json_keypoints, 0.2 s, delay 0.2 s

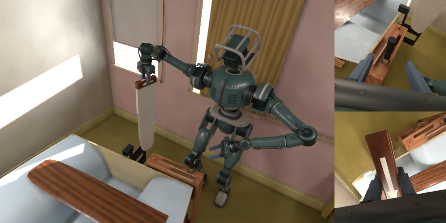R 416 -384 1184, 3 -1 -100, 14 99 0, 30. L 382 94 868, 37 -75 -55, -89 -45 0, 65. Base. Camera 1357 470 1873, -66 -48 -58, -61 79 4
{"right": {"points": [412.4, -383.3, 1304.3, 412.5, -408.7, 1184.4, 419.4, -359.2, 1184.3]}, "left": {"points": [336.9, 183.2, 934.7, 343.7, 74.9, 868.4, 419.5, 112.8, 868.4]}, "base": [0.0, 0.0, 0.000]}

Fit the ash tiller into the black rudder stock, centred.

{"right": {"points": [436.2, -437.8, 1295.7, 441.8, -447.6, 1175.8, 439.0, -427.7, 1175.7]}, "left": {"points": [352.8, 115.3, 913.6, 366.3, 17.2, 833.6, 437.3, 63.4, 833.9]}, "base": [0.1, -0.1, 0.000]}
